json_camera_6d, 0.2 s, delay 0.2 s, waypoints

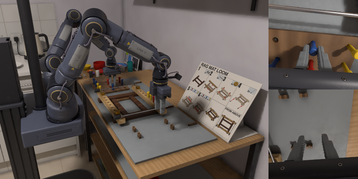R 116 88 1078, 2 93 38, 41 34 -85, 35. L -148 -37 1624, 1 93 38, -91 16 -37, 17. Base. Camera 645, -1 -93 -38
{"right": {"position": [0.116, 0.088, 1.078], "rotation": [0.913, -0.168, 0.372, 0.408, 0.339, -0.848], "gripper": 0.035}, "left": {"position": [-0.148, -0.037, 1.624], "rotation": [0.405, 0.342, -0.848, -0.914, 0.163, -0.371], "gripper": 0.017}, "base": [0.000, 0.000, 0.000]}

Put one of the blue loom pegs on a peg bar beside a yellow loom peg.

{"right": {"position": [0.115, 0.088, 1.078], "rotation": [0.913, -0.168, 0.372, 0.408, 0.339, -0.848], "gripper": 0.035}, "left": {"position": [-0.127, -0.093, 1.583], "rotation": [0.397, 0.345, -0.850, -0.918, 0.160, -0.363], "gripper": 0.013}, "base": [0.001, 0.000, 0.000]}
